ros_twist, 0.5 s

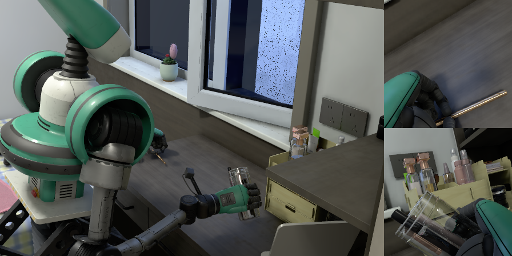R 501 -187 94, 86 32 -39, 49 -71 51, 28, tips 15 21 123, 21 68 124, 5 59 124, -12 64 121, -27 78 109. L 497 337 11, -3 -24 -97, -99 12 0, 0, tips 18 -36 106, 19 -52 108, 7 -43 70, -10 -40 62, -21 -39 56. Base. Camera -364 -1079 781, 55 75 -37, 82 -58 3

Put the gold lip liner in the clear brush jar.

right_twist: {linear: {x: 0.000, y: 0.000, z: 0.000}, angular: {x: 0.00, y: 0.00, z: 0.00}}
right_gripper: {position: 0.013}
right_thumb: {thumb_x: 0.000, thumb_y: 0.000, thumb_z: 0.000}
right_index: {index_x: 0.000, index_y: 0.000, index_z: 0.000}
right_middle: {middle_x: 0.000, middle_y: 0.000, middle_z: 0.000}
right_ring: {ring_x: 0.000, ring_y: 0.000, ring_z: 0.000}
right_little: {little_x: 0.000, little_y: 0.000, little_z: 0.000}
left_twist: {linear: {x: 0.007, y: -0.191, z: 0.147}, angular: {x: 0.36, y: -0.07, z: -0.04}}
left_gripper: {position: 0.000}
left_thumb: {thumb_x: 0.000, thumb_y: 0.000, thumb_z: 0.000}
left_index: {index_x: -0.001, index_y: 0.001, index_z: -0.002}
left_middle: {middle_x: 0.000, middle_y: -0.002, middle_z: -0.005}
left_ring: {ring_x: -0.002, ring_y: -0.002, ring_z: -0.004}
left_little: {little_x: 0.000, little_y: -0.003, little_z: -0.004}
cmd_vel: {linear: {x: 0.000, y: 0.000}, angular: {z: 0.000}}
